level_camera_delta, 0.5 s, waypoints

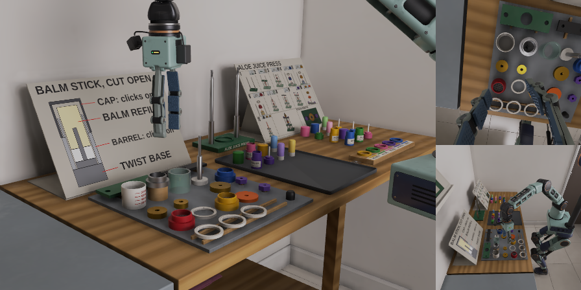R -104 229 1020, 2 100 -1, 29 0 96, 68. Base. Camera 441, 0 26 97, 100 -1 0

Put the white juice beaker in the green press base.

R419619543500460503500
